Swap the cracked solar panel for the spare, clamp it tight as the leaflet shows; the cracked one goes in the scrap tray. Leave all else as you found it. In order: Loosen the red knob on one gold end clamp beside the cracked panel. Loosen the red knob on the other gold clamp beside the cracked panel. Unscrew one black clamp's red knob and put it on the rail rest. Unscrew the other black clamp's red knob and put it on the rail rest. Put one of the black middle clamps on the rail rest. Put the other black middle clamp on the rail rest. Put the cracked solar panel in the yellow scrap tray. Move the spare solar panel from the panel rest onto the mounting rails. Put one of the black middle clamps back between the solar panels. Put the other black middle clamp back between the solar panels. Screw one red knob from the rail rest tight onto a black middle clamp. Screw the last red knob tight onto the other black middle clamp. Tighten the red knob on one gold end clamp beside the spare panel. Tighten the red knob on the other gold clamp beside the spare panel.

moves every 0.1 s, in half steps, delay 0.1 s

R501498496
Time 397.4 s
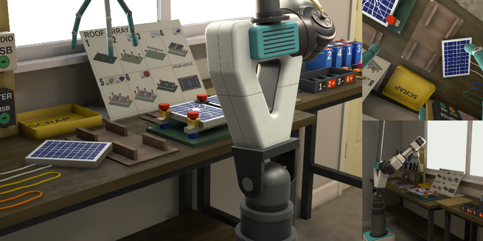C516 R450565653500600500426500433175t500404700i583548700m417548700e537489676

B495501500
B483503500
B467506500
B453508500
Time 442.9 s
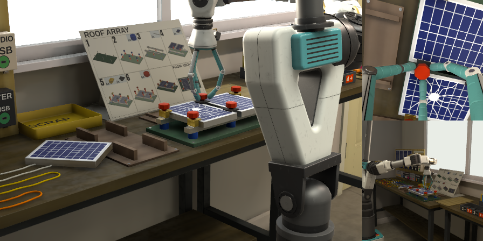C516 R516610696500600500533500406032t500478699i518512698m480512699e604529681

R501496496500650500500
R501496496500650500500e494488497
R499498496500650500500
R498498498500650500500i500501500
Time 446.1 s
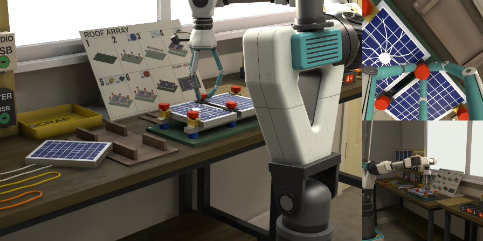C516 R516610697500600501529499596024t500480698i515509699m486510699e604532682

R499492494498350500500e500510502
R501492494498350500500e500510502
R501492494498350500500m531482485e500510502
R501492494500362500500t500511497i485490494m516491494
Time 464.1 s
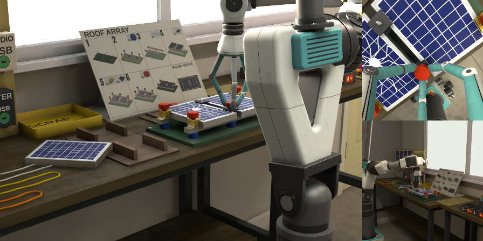C516 R536611674500600500593500462024t500481698i515509699m483510698e625531676

R501492494500350500500e508508499
R501492494500352500500e506506499
R501492494500352500500e508508499
R501492494500352500500e508508499
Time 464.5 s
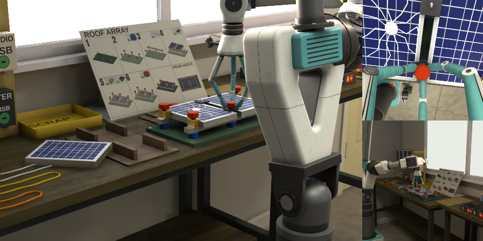C516 R536611674500600500590500543024t500481698i515509699m484510698e625532676

R501492494500352500500
R501492494500352500500m529482487
R501492494500352500500
R501492494500352500500e506510499
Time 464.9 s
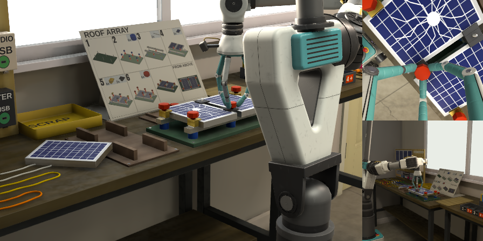C516 R536611674500600501521499598024t500482698i515509699m484510698e625534677

R503492494498352500500e504508499
R503492496498352500500e506506499
R503492496498352500500e505504497
R503492496500354500500t500518494i478484490m522485491
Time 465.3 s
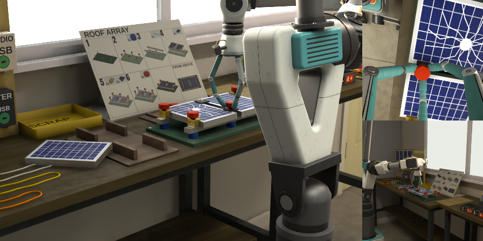C516 R536610674500600500442500582024t500482698i515509699m484510698e625534677

R501492496500374500500t500506498i492494497m508495497
R501492496500400498500t500499500i501500500m500501500
R503492496500438498500t500499500i501501500m499501500
R501494496500468498500t500499500i502501500m499501500
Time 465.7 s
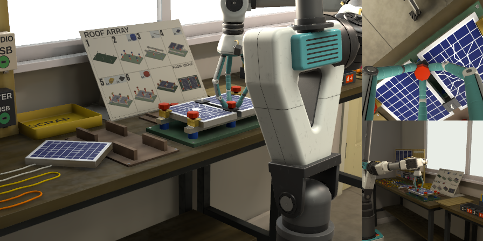C516 R536610674500600500407500537028t500480698i517510699m482511699e625535677

R501496496500488500500t500498500m499501500
Ri501500500
hold
Rt500501500
Rt500501500
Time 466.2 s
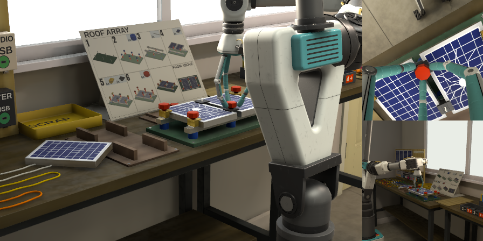C516 R536610674500600500404500529032t500479698i519511699m480512699e625535677

hold
R500500498
hold
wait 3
R498498498500522500500
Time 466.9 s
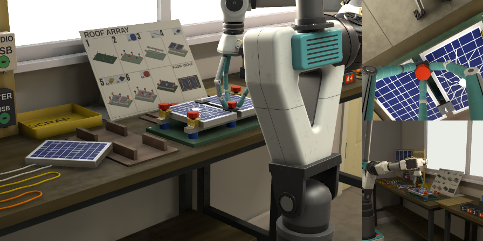C516 R536610674500600500404500529032t500479698i519511699m480512699e625536677

R498498498500550500500
R498496498500588500500e503496496
R501496496500618500500t500499500i503501500m499500500
R501496496500638500500t500498501
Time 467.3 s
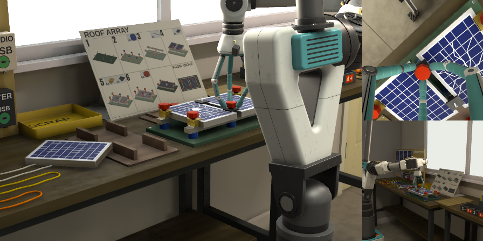C516 R536610674500600500417500556032t500478698i519511699m480512699e625536677

R501498496500646500500e503498496
R500498498500648500500t500498500m499500500
R500498498500648500500t500498500e503494496
R498496498500648500500m499500500
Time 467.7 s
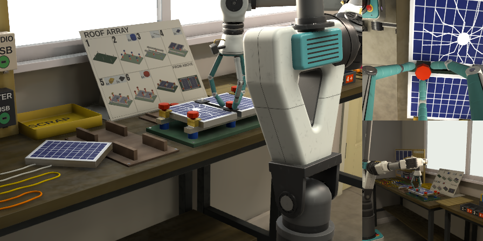C516 R536610674500600500482500598036t500476699i522512700m479512699e625534677

R499496496500650500500
R499498496500650500500
R501498496500650500500e503494496
R500498498500648500500
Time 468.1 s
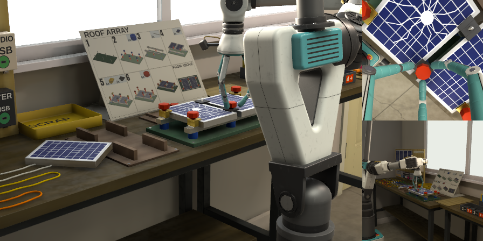C516 R536610674500600500560500580037t500475699i522512700m479512699e625534677

R500496498500648500500
R500498498500648500500e503494496
R500498498500650498500
R500498498500650498500
